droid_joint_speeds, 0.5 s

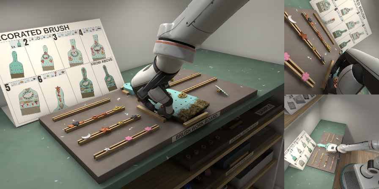R joints 31 -2 132 -62 16 33, 475 -310 834, -11 -36 -93, 93 -38 3, 8, tips 25 46 154, 25 88 156, 9 62 106, -14 57 94, -30 56 85. Torso joints 369. Base. Camera 183 320 1205, 44 -80 -41, -89 -46 -4

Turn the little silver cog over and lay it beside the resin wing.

[0.07, -0.02, -0.02, 0.73, -0.07, -0.65, 0.94, 0.000, 0.000, 0.000, 0.000, 0.000, 0.000, 0.000, 0.000, 0.000, 0.000, 0.000, 0.000, 0.000, 0.000, 0.000, 0.000, 0.000, 0.000, 0.000]
